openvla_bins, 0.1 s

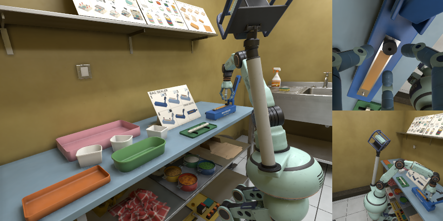R 508 -99 1441, 6 96 26, 59 17 -79, 46, tips 0 -31 146, 27 15 147, -27 15 146. Base. Camera 435, -7 -96 -25

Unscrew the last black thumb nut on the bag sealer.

129 128 128 128 130 129 83 128 128 128 128 128 128 128 128 128 128 128 128
